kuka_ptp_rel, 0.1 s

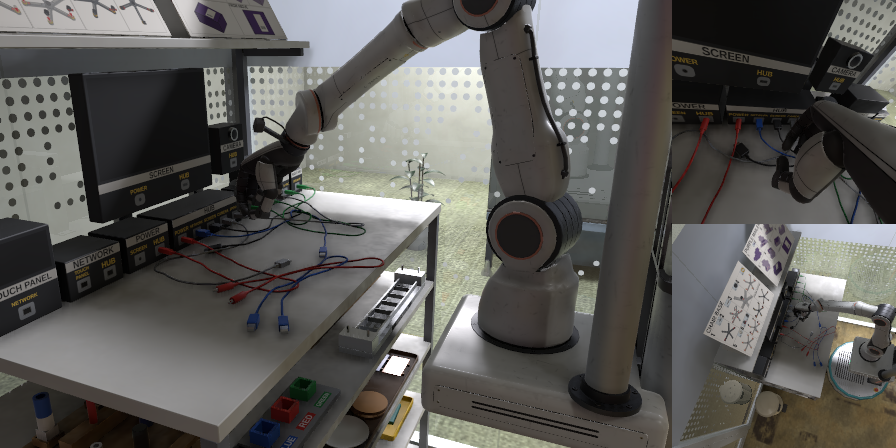R joints 16 9 114 11 21 0, 663 -110 59, 14 25 -96, 87 -49 -1, 3, tips 24 49 155, 25 84 157, 9 62 106, -14 57 94, -31 56 84. Torso joints 442. Base. Camera 2 884 415, 39 -87 -30, -91 -41 -1

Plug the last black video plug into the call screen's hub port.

PTP_REL {A1 1.08, A2 0.81, A3 -0.38, A4 6.24, A5 1.58, A6 -9.60}
GRIP(3.2)
